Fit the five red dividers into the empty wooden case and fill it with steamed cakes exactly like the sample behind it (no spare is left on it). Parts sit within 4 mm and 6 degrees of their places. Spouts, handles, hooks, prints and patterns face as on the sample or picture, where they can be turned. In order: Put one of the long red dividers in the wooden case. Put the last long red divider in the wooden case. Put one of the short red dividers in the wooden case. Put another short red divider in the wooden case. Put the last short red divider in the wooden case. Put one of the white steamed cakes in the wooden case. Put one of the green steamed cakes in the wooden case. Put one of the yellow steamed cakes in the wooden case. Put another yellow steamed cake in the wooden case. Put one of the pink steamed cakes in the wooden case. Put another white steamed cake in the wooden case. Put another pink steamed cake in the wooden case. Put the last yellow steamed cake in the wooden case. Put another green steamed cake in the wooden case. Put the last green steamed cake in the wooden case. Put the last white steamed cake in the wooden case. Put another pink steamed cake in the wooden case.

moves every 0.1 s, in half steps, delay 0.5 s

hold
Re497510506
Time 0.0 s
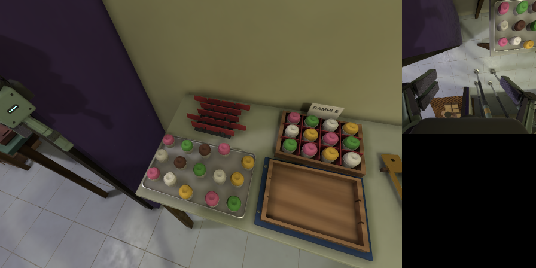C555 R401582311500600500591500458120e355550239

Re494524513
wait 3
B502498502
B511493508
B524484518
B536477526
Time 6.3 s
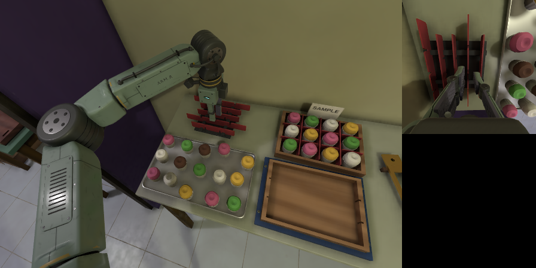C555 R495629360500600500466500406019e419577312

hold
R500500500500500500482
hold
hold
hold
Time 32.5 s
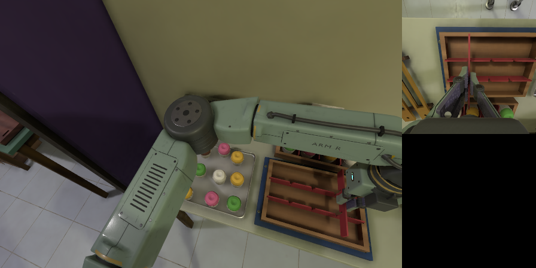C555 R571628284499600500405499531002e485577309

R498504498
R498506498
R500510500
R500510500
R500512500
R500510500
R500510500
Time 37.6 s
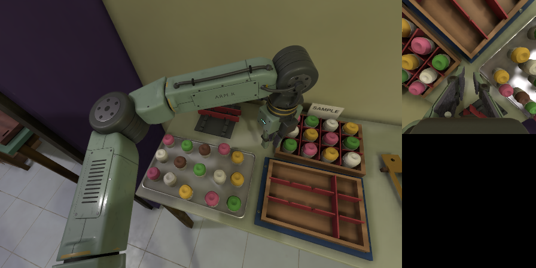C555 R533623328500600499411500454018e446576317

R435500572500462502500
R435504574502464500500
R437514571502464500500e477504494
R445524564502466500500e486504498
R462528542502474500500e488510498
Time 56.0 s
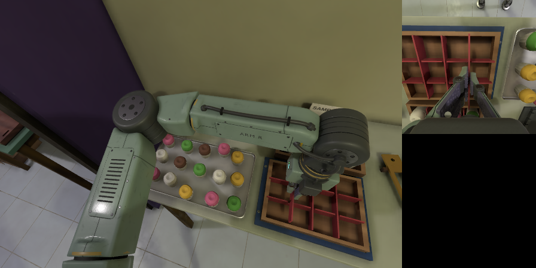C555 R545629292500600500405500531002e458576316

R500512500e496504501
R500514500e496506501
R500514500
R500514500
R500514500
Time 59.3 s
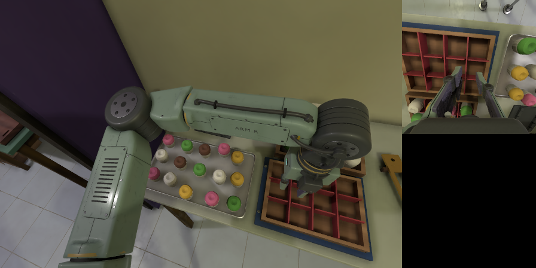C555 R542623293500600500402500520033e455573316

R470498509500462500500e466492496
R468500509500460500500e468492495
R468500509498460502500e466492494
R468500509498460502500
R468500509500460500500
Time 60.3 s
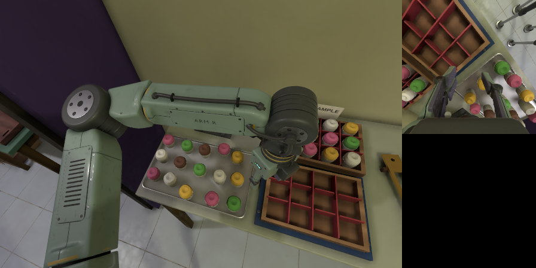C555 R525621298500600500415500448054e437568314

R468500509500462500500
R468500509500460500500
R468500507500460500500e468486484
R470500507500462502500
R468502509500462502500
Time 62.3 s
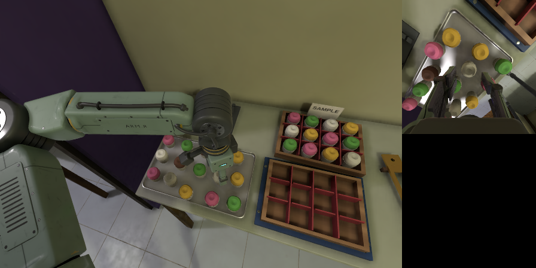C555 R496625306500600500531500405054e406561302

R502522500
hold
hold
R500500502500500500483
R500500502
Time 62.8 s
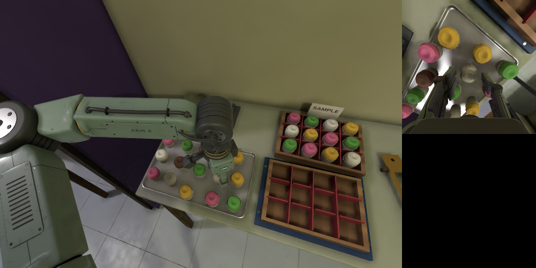C555 R497632306500600500531500405054e406564303

hold
hold
hold
hold
hold
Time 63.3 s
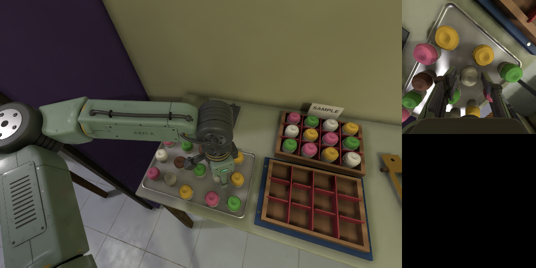C555 R497633306500600500531500405050e406566304

hold
R500484500
R500464498e501480494
R505438497e506464491
R515418492500498500500e515458494
R548430478500496500500e549458510
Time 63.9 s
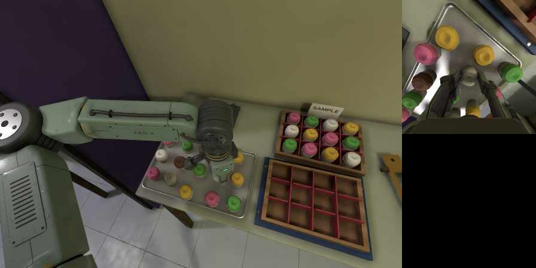C555 R497633306500600500531500405038e406566304

R582458461500496500500e583484534
R601482452500494500500e603510548
R601496452500494500500e611504539
R604500451500494500500e615488526
R606500449500494500500e617488518
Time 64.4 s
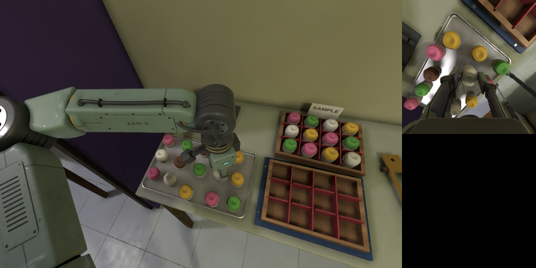C555 R498621306500600500531500405037e408559302

R604500451500494498500e617518518
R601502452500494498500
R601502452498494498500
R604500451500494498500
R602500450500494500500e609496478
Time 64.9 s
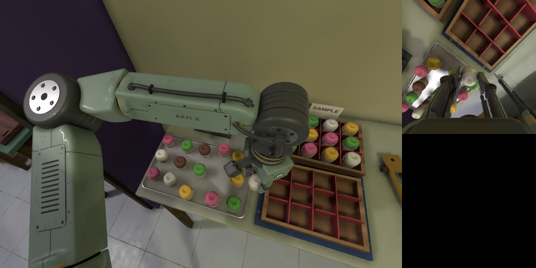C555 R523615293499600500536501407037e435556311

R604504451500494500500e609496470
R592516457500494498500e594506469
R582528461500496498500e580516473
R550550478e549524486
R522566491500498498500e520530499
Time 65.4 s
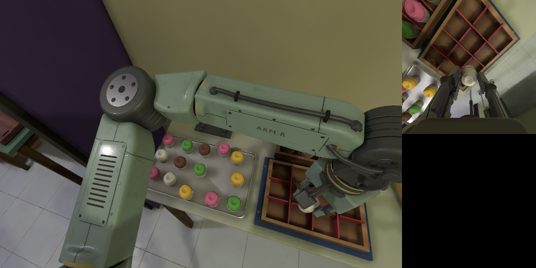C555 R551616280500600500541500409037e466559311

R504560501e503528507
R500542502
R500524502
R500512500
hold
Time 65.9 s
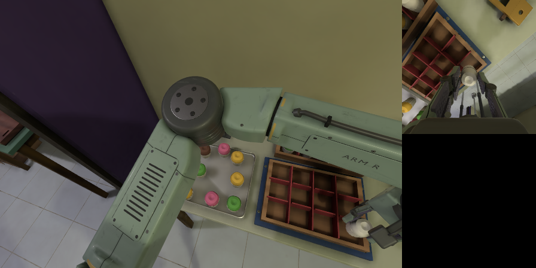C555 R573622268499600500545501411037e490561303

hold
R500500500500500500511
hold
hold
hold
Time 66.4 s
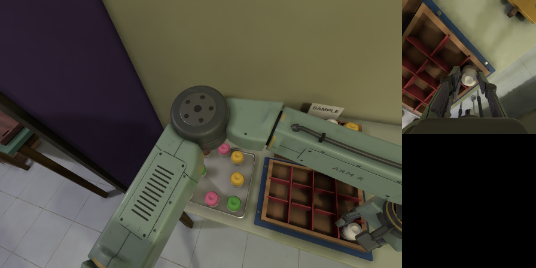C555 R574632268500600500546500411037e491566304

hold
hold
R498488500
R496474501
R481456505
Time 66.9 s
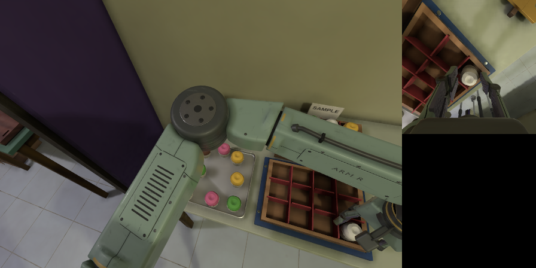C555 R574632268500600500546500411049e491566304

R462446510500502500506e460468509
R434458517e434470519
R413478522500502500500e414482526
R403492524e404492528
R398498525500502502500e401496524
R398500525e397500519
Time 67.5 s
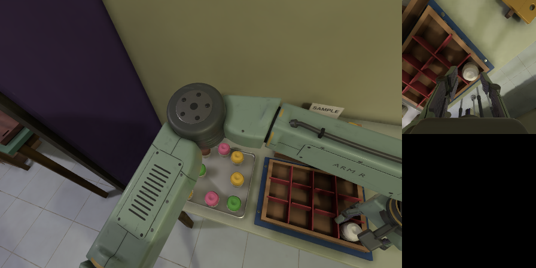C555 R572627268500600500546500411049e489564305

R398502525500502502500e394502513
R398502525e389504508
R401500524498504502500e392508500
R398502525e388510493
R401504524500502502500
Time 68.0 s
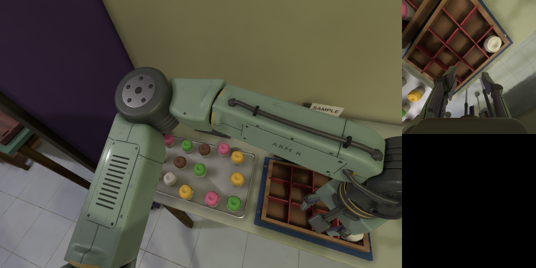C555 R550620274500600501544500410055e467559311

R409508523
R417516521500502502500
R443520513
R470522507
R491514503
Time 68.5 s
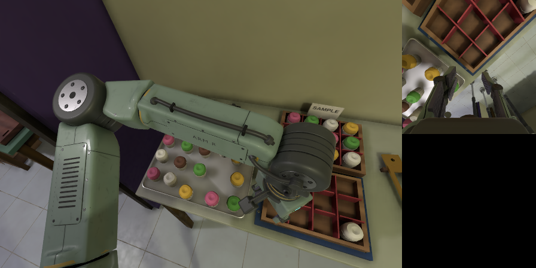C555 R523621282500600500542500409055e437560312

hold
hold
R502516500e502498500
R502532500
R502538500
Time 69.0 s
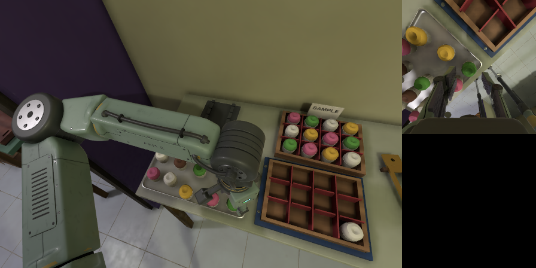C555 R505625286500600500541500409055e417566309

R502534498
R502522498
hold
hold
R500498500500500500482
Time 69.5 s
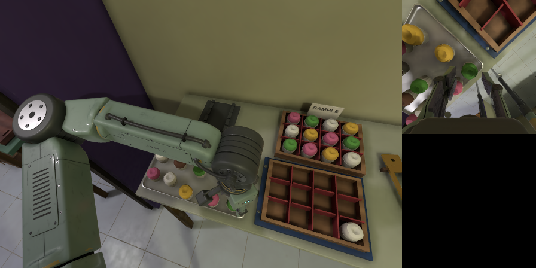C555 R505629286500600500541500409055e418567309

hold
hold
hold
hold
hold
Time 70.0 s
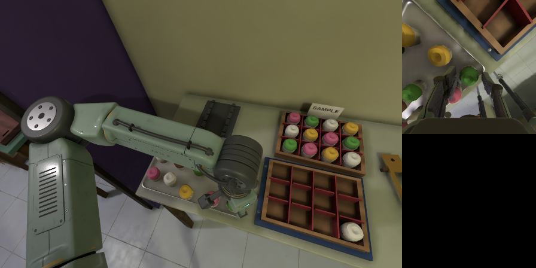C555 R505633286500600500541500409055e418569310

hold
hold
R500486500
R500466500
R504438501
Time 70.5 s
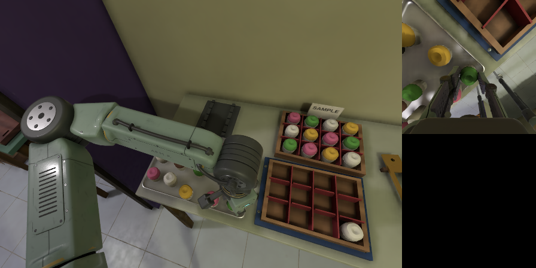C555 R505633286500600500541500409038e418569310

R516418501e515456494
R553428499e556454507
R590458495e594466520
R610482494500498500500e616478522
R614494495e617482514
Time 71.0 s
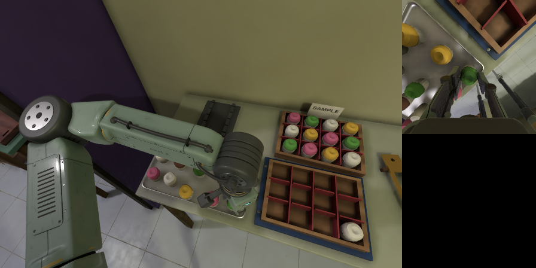C555 R505630286500600500541500409037e418568310

R612500495500496500500
R614500495
R616502495500498498500
R616502495500498498500e610500486
R614502495502496498500e605500479
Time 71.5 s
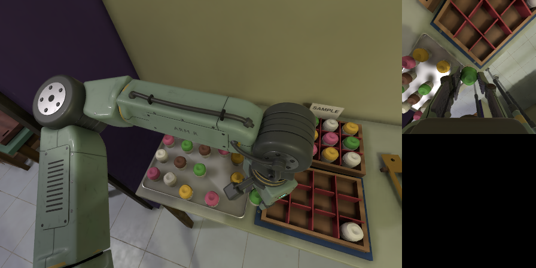C555 R522615285500600500542500409037e436559312

R614504495e604506473
R604518495e594518473
R588532497500498498500e577524476
R557552499e547528488
R522568500e518532501
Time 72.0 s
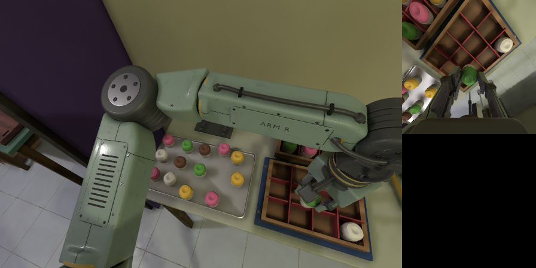C555 R552615283499600499544500410037e467558311

R504562503e501530508
R500544500e499520506
R500526500
R500512500
hold
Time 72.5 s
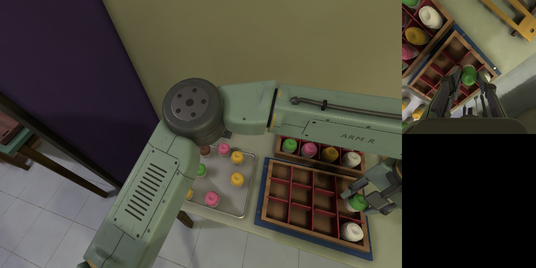C555 R577621281499600500545500411037e490562304

hold
R502500502
R505500505
hold
hold
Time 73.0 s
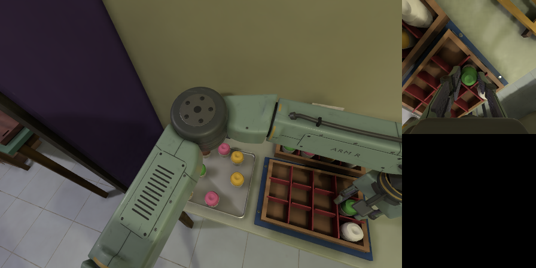C555 R578632281499600500546500411037e491567305

hold
R500500498500500500511
hold
R500500500
hold
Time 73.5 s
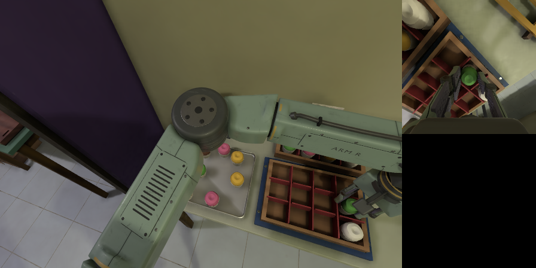C555 R578632282500600500546500411037e491568305

hold
hold
R500488500
R496472501
R481454505
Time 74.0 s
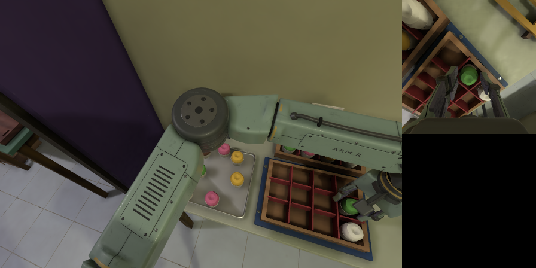C555 R578632282500600500546500411048e491568305

R460446511500498500506
R432458521e434468519
R410478527500496500500e406474527
R402492528500496500500e400486526
R400498530500496502500e401494522
R397500531500496502500e396496517
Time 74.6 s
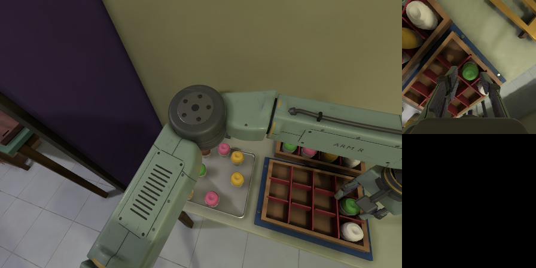C555 R577627282500600500546500411048e489565305

R400502530498496502500e397498511
R398502529498496502500e394500504
R400500530500494502500e393502498
R402500530e396502491
R402504530500496502500e397504485
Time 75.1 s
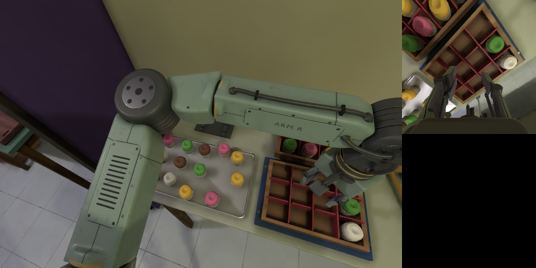C555 R554620290500600501548500413054e466560312

R404510528500496502500e402510481
R417514524500496502500e418512480
R442520517
R472520508
R491514503
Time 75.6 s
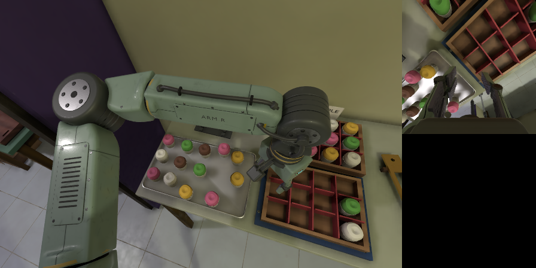C555 R527620298500600500552500414054e438560312

R498506500500498500500
hold
R500500500500500500500
R502502500
R502516500
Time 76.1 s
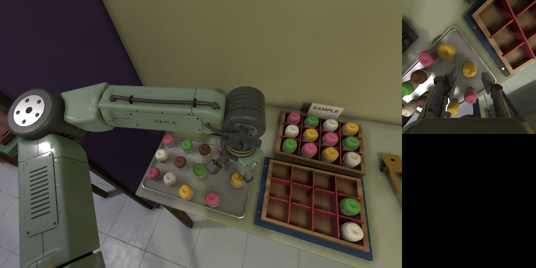C555 R509624303500600500554500416054e419563309

R502530500
R502536500
R502536500
R500522498
hold
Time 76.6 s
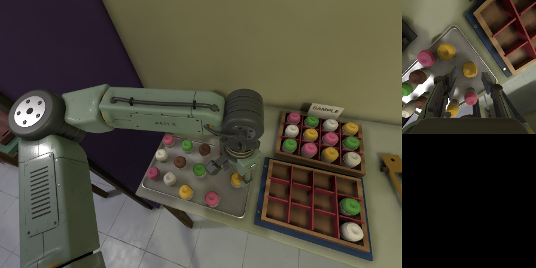C555 R509627304500600500555500416054e419564309

hold
R500500500500500500483
hold
hold
hold
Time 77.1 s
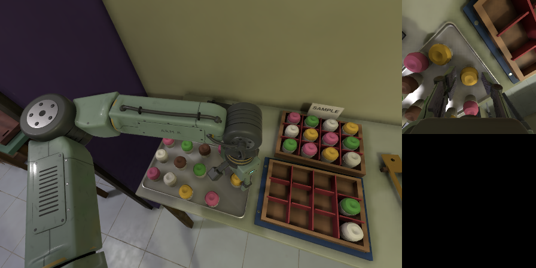C555 R509633303500600500554500416054e419568310

hold
hold
hold
hold
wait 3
R500484500
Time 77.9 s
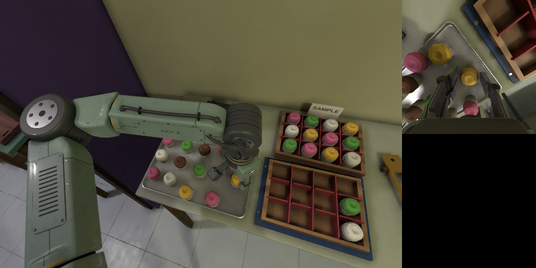C555 R509633303500600500554500416043e419568310

R502464500e503476494
R506436501e505464493
R516418499e517460495
R552430495500502500500e554464507
R589458491500504500500e592472518
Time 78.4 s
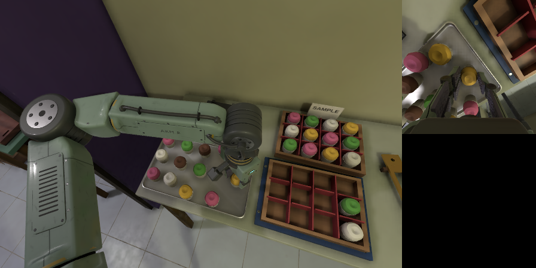C555 R509633303500600500554500416037e419568310

R611482488500506500500
R613494489500506500500
R613500489500504500500e616500509
R615502489500504500500e615500501
R615502489500506498500e612504495
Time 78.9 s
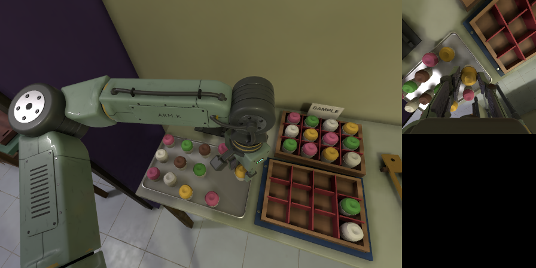C555 R514618303500600500554500416037e424560309

R616502487e611510488
R613504489500504498500e611510480
R613506489502506498500e608512472
R607516490e603518469
R589530491500502498500e584524472
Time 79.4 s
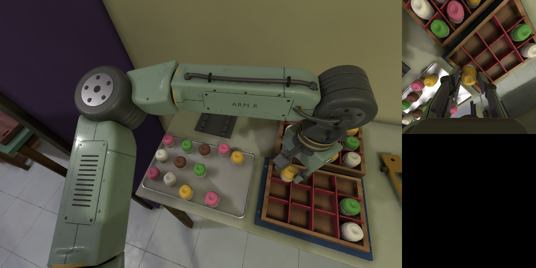C555 R544615299499600500550500414037e456558312

R558552496500502498500e551530484
R524568500e520534499
R506562503
R500544502
R498526500
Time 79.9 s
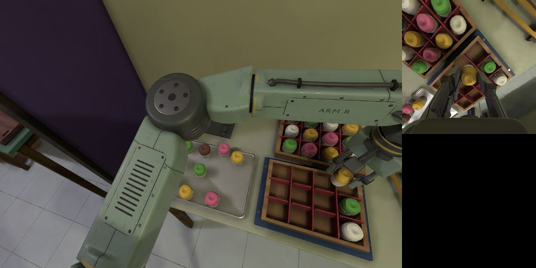C555 R574617296499600500546500411037e485561306

R498514502
R500504502
hold
hold
R500500500500500500511
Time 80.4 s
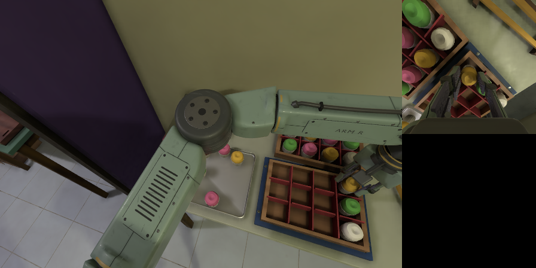C555 R582630295500600500545500411037e492569304

hold
hold
hold
hold
hold
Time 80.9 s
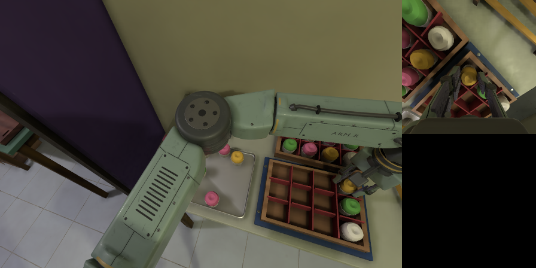C555 R582632295500600500545500411037e492570305

R500486500
R496472501
R479454507500506500500
R457446515500514500506e457468513
R431458525500522500500e431470523
R410478531500526500500e412484530
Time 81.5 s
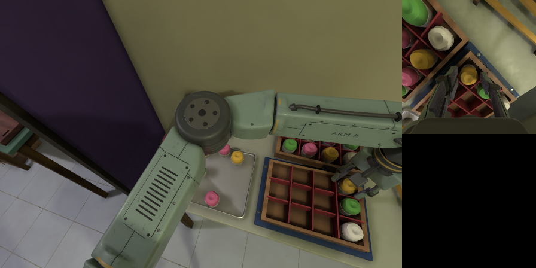C555 R582632295500600500545500411048e492570305

R401494536500528502500e400498530
R396498539500530502500e398502525
R399500536498530502500e402502518
R401502536498528502500e401502512
R396502537500530502500e399508507
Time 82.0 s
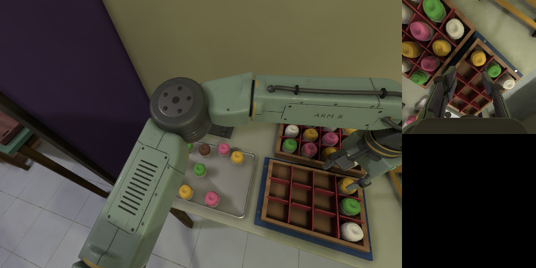C555 R571621299500600501535500406054e483563308

R399500536500530502500e402510502
R401502536500528502500e403512496
R403502536500528502500e406512490
R405508535500528502500e411512485
R416514528500524502500
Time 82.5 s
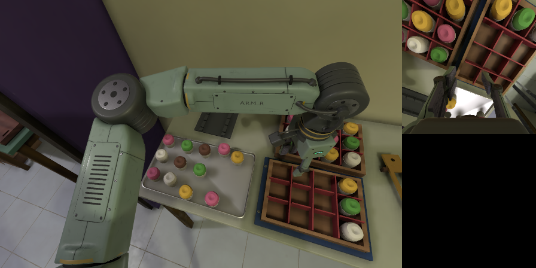C555 R543621309500600500508500400054e456563314

R442520521500518502500
R470522511500512500500
hold
R498506500
R500500500500500502500
